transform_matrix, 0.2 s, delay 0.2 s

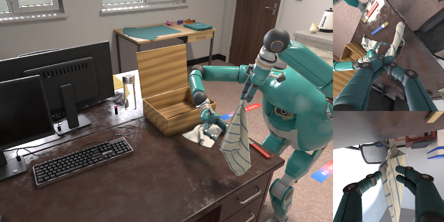R 565 -13 151, 24 91 -35, -97 26 0, 30, tips 0 -23 145, 12 23 146, -12 24 146. L 564 83 388, -2 -30 -95, 76 62 -21, 0, tips 0 -6 141, 12 3 143, -12 -4 147. Base. Camera 1255 599 810, -48 -72 -51, -83 55 1
right matrix: -0.088 -0.966 0.245 0.565 -0.335 0.260 0.906 -0.013 -0.938 -0.002 -0.346 0.151; gripper: 0.030; thumb: 0.000 -0.023 0.145; index: 0.012 0.023 0.146; middle: -0.012 0.024 0.146
left matrix: -0.655 0.755 -0.023 0.564 0.725 0.619 -0.302 0.083 -0.214 -0.215 -0.953 0.388; gripper: 0.000; thumb: 0.000 -0.006 0.141; index: 0.012 0.003 0.143; middle: -0.012 -0.004 0.147
base: 0.000 0.000 0.000

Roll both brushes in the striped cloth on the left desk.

right matrix: -0.089 -0.965 0.246 0.571 -0.335 0.261 0.905 0.009 -0.938 -0.002 -0.347 0.142; gripper: 0.020; thumb: 0.000 -0.016 0.143; index: 0.012 0.017 0.145; middle: -0.012 0.019 0.145
left matrix: -0.654 0.756 -0.024 0.564 0.725 0.619 -0.302 0.083 -0.214 -0.215 -0.953 0.388; thumb: 0.000 -0.025 0.127; index: 0.012 0.018 0.134; middle: -0.012 0.018 0.133
